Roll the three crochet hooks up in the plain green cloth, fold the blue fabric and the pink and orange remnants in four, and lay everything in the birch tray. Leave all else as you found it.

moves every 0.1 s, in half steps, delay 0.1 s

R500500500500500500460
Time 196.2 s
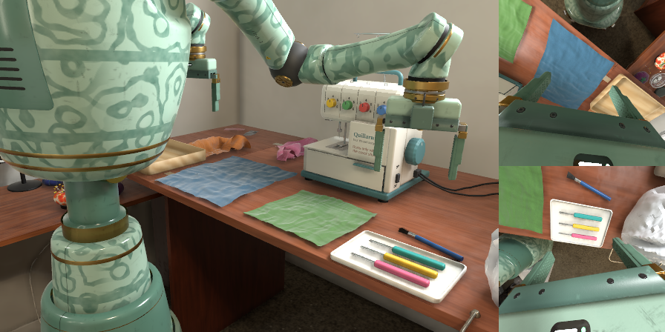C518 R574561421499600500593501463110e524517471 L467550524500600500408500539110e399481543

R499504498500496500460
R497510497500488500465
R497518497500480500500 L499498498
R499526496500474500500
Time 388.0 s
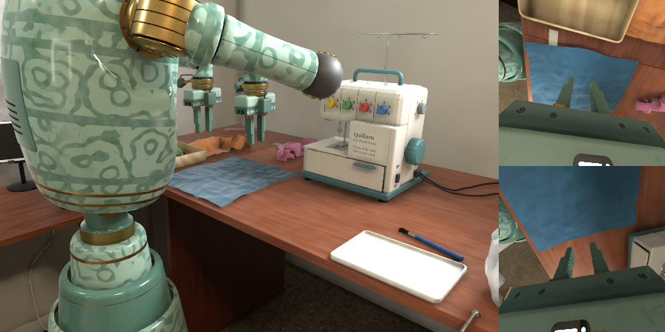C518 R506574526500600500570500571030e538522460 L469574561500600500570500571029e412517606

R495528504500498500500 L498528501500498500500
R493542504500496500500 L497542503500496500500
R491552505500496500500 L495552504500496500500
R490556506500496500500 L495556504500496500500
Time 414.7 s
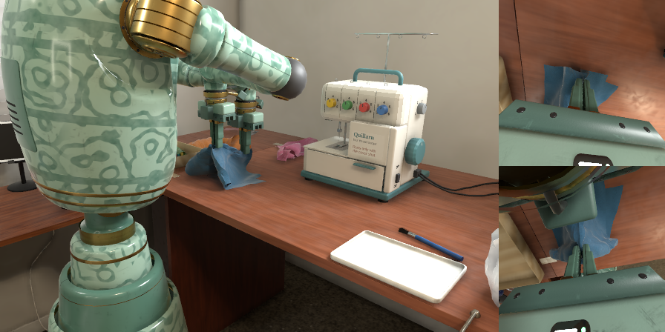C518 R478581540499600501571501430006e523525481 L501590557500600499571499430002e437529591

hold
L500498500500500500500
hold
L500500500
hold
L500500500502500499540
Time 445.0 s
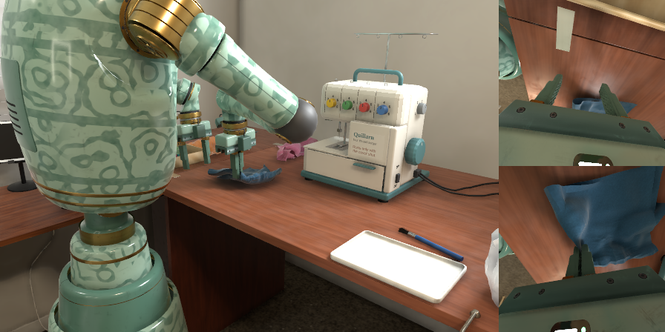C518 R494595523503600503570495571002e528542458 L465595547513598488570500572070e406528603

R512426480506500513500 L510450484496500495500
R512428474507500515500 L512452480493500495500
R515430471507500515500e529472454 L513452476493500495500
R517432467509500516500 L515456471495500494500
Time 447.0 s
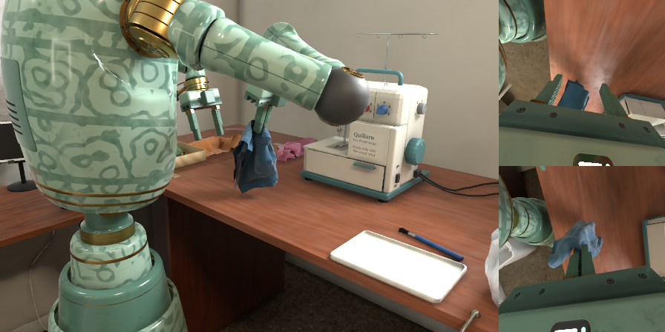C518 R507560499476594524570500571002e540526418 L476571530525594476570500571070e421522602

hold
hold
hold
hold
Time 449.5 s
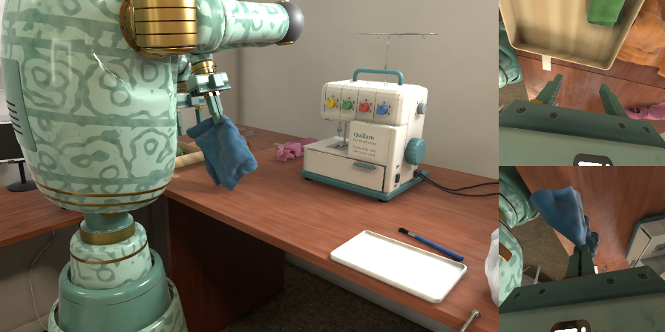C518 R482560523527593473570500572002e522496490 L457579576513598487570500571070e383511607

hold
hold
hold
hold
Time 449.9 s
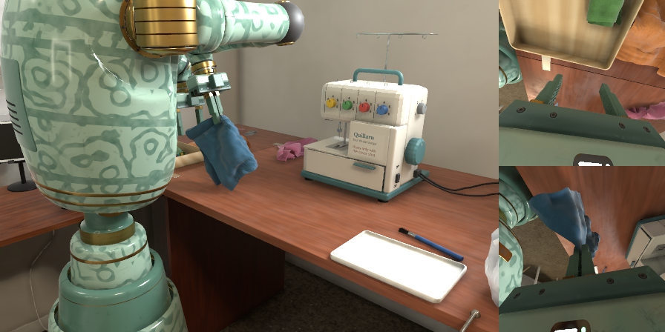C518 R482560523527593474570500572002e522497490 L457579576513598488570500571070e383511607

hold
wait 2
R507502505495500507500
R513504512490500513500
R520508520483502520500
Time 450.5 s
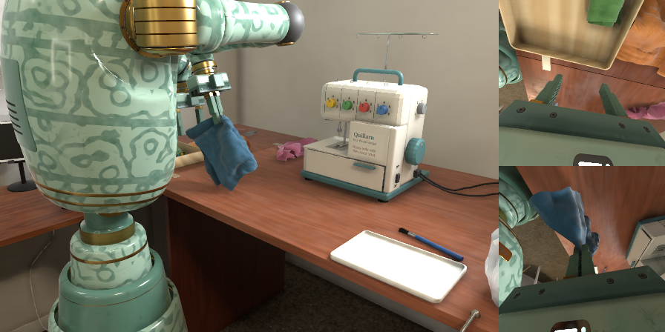C518 R482561524523593471570505571002e522498490 L457579576513598488570500571070e383511607

R525510526481502524500e500534497
R528514526484500524500
R529518525488500520500
R530522527495502515500
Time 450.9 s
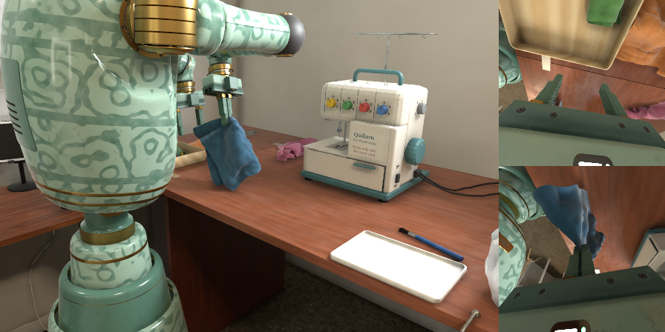C518 R488563529507591459568525569002e522505490 L457579576513598488570500571070e383511607

R532524528500502513500
R532526528503502510500
R532526528502504509500
R532530528504502507500
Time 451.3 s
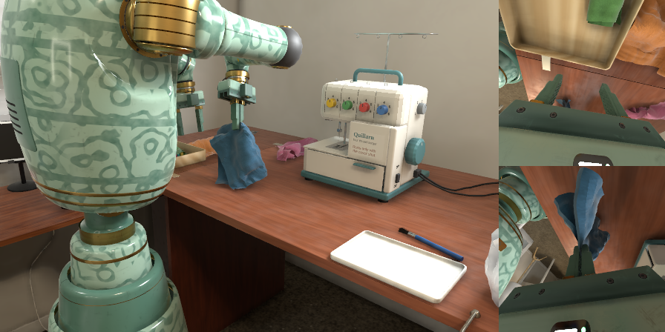C518 R495569535498591458566533568002e520512490 L457579576513598488570500571070e383511607

R532532528508502506500
R530534527513502502500
R529536525513504500500e489540496
R528538526513504500500e487540498
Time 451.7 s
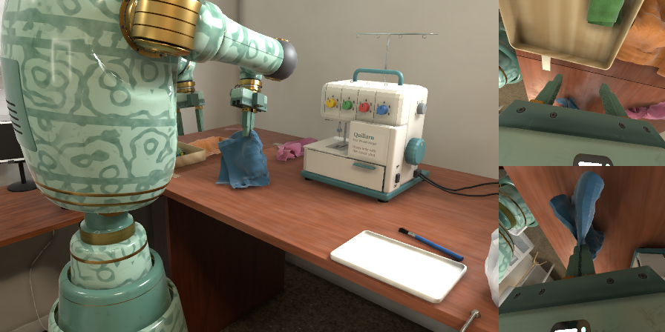C518 R501576541493593464566532568002e518519490 L457579576513598488570500571070e383511607

R526538528513502500500
R528538526514502498500
R528540526516502497500
R526542525517502496500
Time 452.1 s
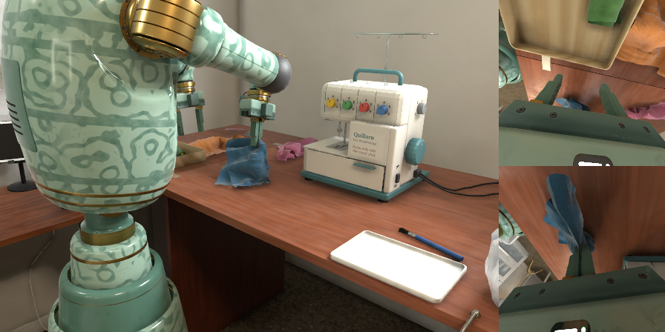C518 R507584547492596472568526569002e515525490 L457579576513598488570500571070e383512607

R525542526517502496500
R524542525517502496500
R522542526517500496500
R521544524519500494500
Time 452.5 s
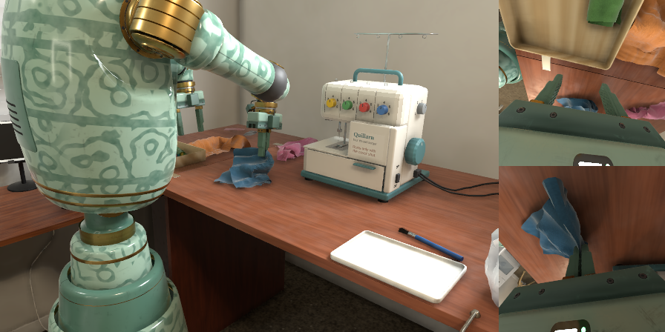C518 R513594552493598483569517570002e512529489 L457579576513598488570500571070e383512607

R518544521519500494500
R516534515516500497500
R510522512512500498500
R505510506
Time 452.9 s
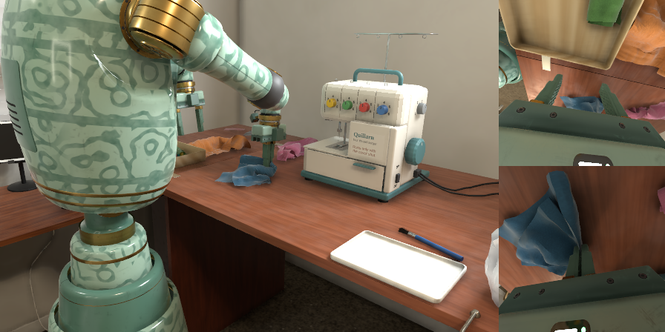C518 R516602556495600494569507572002e512533488 L457579576513598488570500571070e383512607

R501504502503500497500
hold
hold
hold
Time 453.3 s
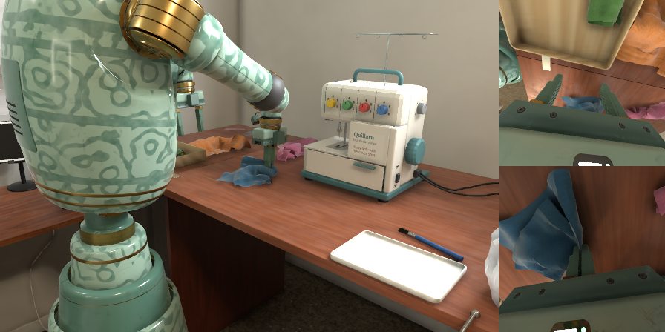C518 R517604557497600496570505572002e512533488 L457579576513598488570500571070e383512607

R500498500500500500532
hold
hold
hold
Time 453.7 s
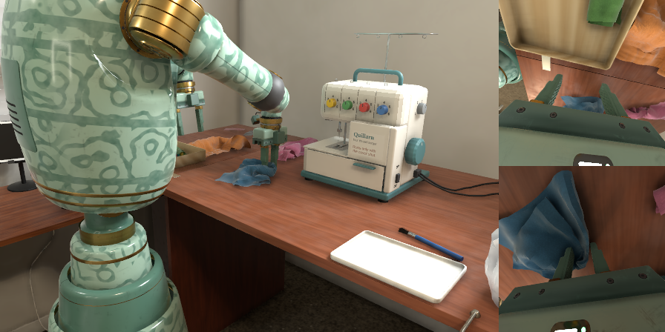C518 R517603557497600496570505572034e512533488 L457579576513598488570500571070e383512607

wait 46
R499494498
R497480500500502500500
R497460500502506499500
R496440498505512496500
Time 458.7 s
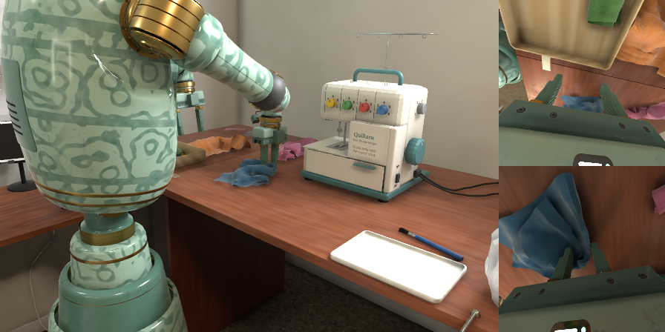C518 R516601557497600496570505571034e514532487 L457579576513598488570500571070e383512607

R495432497508518494500
R495454497505528496500
R493480498502536499500
R492490499500538500500
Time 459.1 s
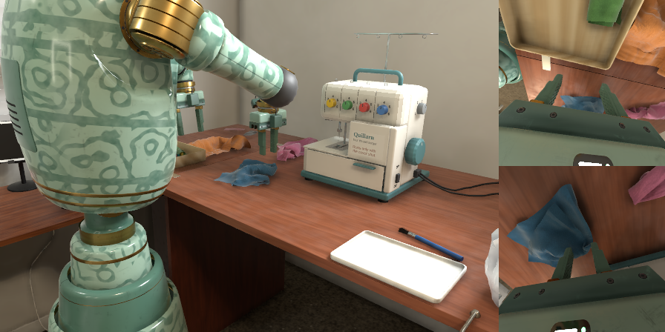C518 R515590556500600500581500558034e519530483 L457579576513598488570500571070e383512607

R493492498500538500500
R495492497500540500500
R492494497500540500500
R492494497500538500500
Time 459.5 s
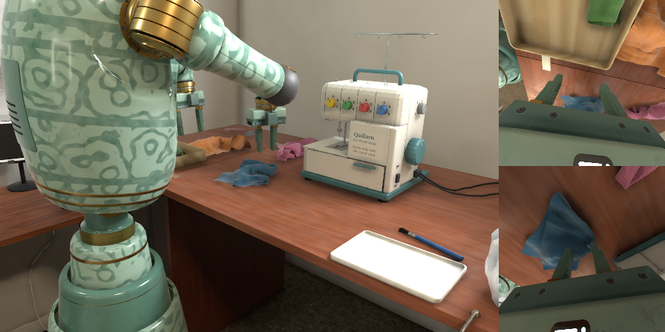C518 R514588556500600500595500532034e519529483 L457579576513598488570500571070e383512607

R490494498500538500500
R493494498500540500500
R493494498500540500500
R492494497502540499500
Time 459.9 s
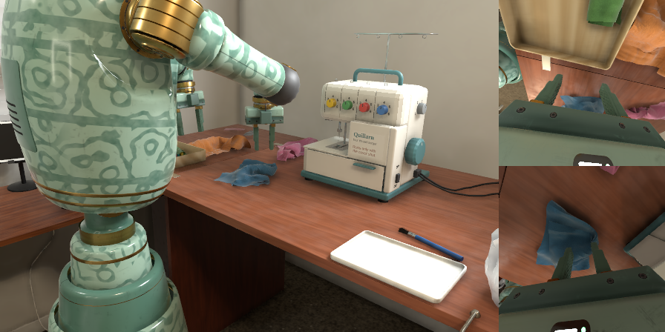C518 R512587556500600500600500503034e520529483 L457579576513598488570500571070e383512607

R490494498502538499500
R492494499501538502500
R490496501501538502500
R492496499500540500500
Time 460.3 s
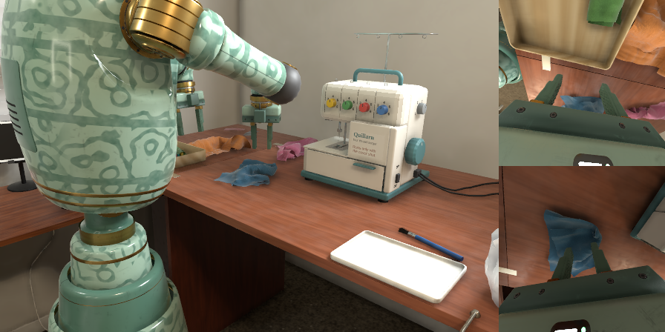C518 R511586555500600500597500474034e520528483 L457579576513598488570500571070e383512607

R492496499500540500500
R492498499500538500500
R490500501500538500500
R491498502503538500500
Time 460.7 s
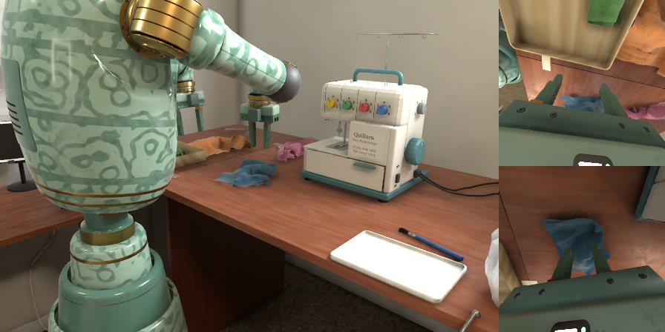C518 R509586555500600500585500447034e520527484 L457579576513598488570500571070e383512607

R493498501503538500500
R493500501500540500500
R491500502500540500500
R493500504500540500500
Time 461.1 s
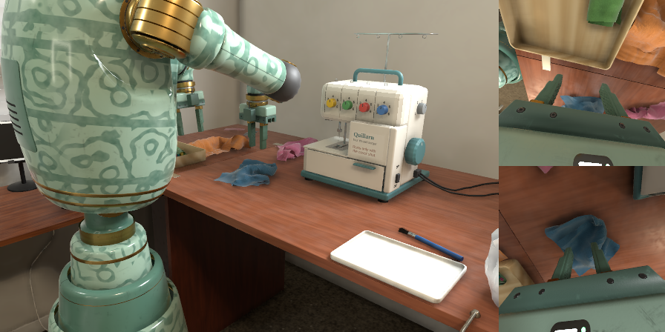C518 R507586556500600500566500425034e520527484 L457579576513598488570500571070e383512607

R491500502500538500500
R491500502502538499500
R493500504503538500500
R493500504501540502500
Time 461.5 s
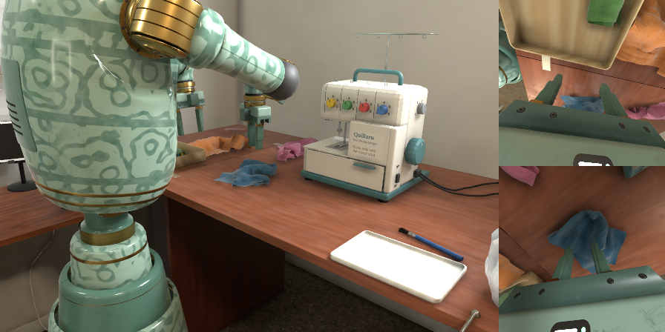C518 R505586557500600500541500409034e519526485 L457579576513598488570500571070e383512607

R493500501500540500500
R491500502502538499500
R491500502502536499500
R494500502500528500500
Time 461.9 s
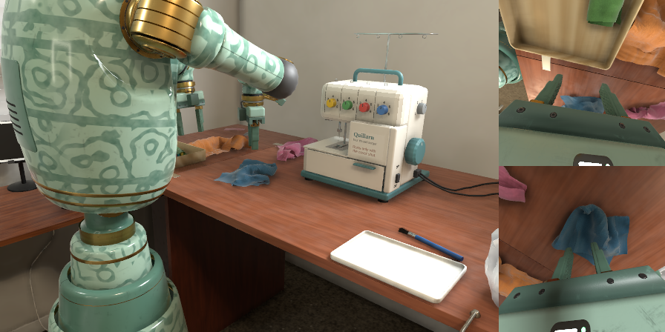C518 R504586557500600500513500401034e519526486 L457579576513598488570500571070e383512607

R497500500500520500500
hold
hold
R498500501500502500500
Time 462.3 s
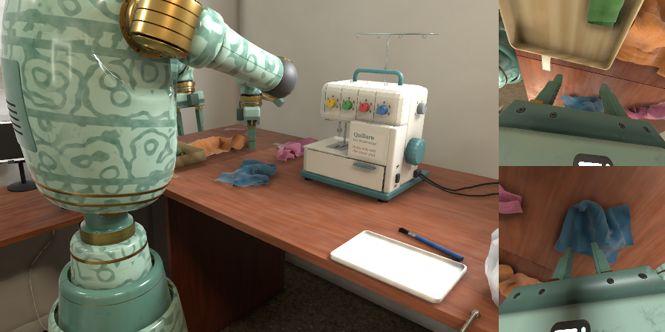C518 R503586557500600500501500400034e519526486 L457579576513598488570500571070e383512607

R494508505500508500500
R489516509500516500500
R486526514501524502500
R486534517501530502500
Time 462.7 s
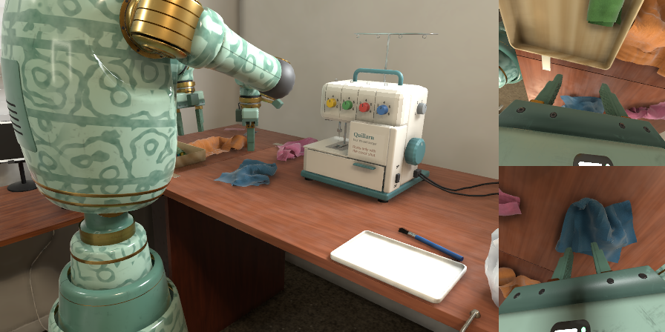C518 R502589559500600500492500400034e516527488 L457579576513598488570500571070e383512607

R486538514500528500500
R489540512502522499500
R494544508502512499500
R495544504
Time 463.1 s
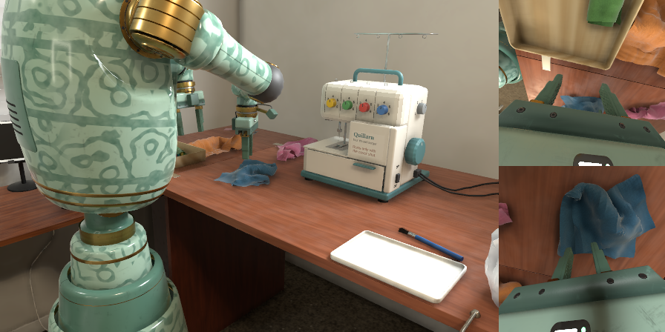C518 R499597562500600500474500403034e509530491 L457579576513598488570500571070e383512607

R497536500
R499524498
R502512499
hold
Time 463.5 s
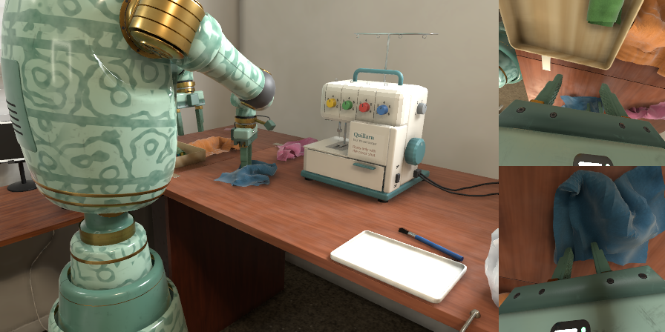C518 R499605562500600500473500404034e506533492 L457579576513598488570500571070e383512607

hold
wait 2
R500498500500500500497
hold
R500498503500500500497
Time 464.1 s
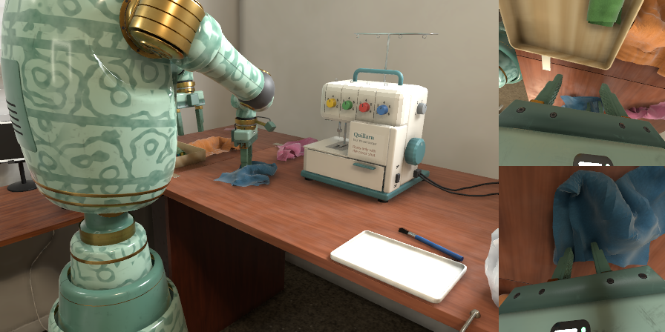C518 R499605562500600500474500404031e506533492 L457579576513598488570500571070e383512607

R501500504500500500497
R501500504500500500497
R500498503500500500497
R500498503500500500497
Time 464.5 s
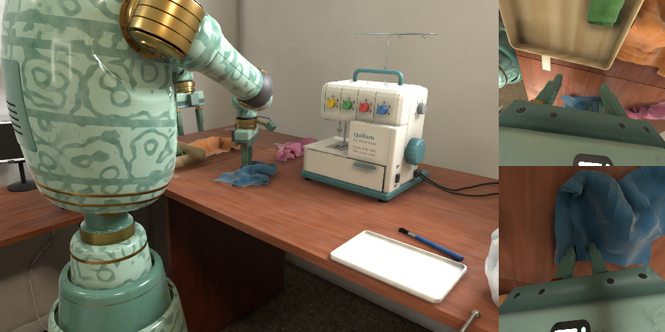C518 R499605563500600500474500404025e505532493 L457579576513598488570500571070e383512607

R501498504500500500497
R501500504500500500497
R501500504500500500497
R500498503500500500497
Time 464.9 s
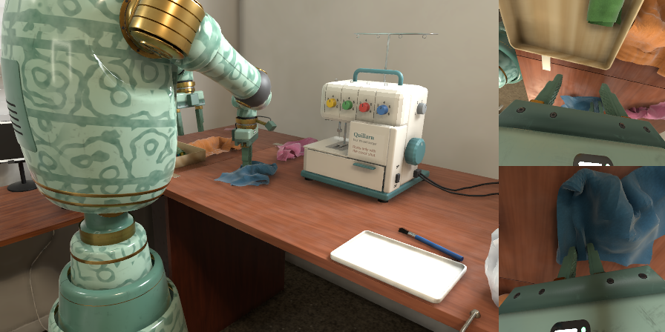C518 R500605564500600500474500404019e504532494 L457579576513598488570500571070e383512607

R500498503502500499497
R503498503502500499497
R503500503500500500497
R501500504500500500497
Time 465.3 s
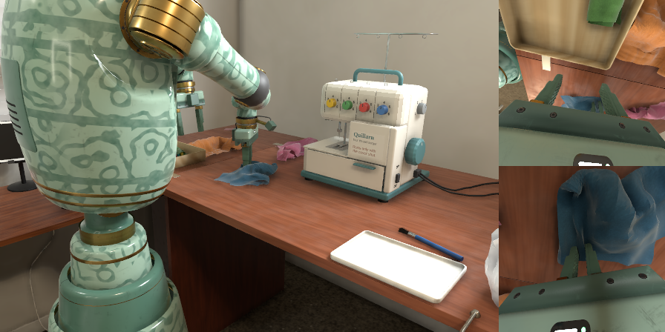C518 R500605565500600500474500404013e503531495 L457579576513598488570500571070e383512607

R500498503500500500497
R500498503500500500497
R500498503
R500500503500500500497
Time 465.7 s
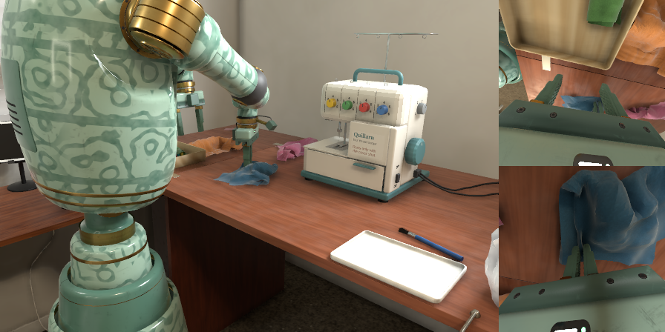C518 R500605566500600500474500404008e502531496 L457579576513598488570500571070e383512607

hold
hold
hold
R500498500500500500497
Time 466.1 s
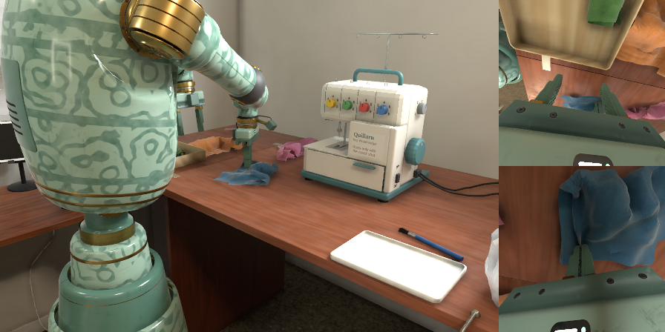C518 R500605566500600500474500404002e501531496 L457579576513598488570500571070e383512607

hold
hold
R499500498500500500507
hold
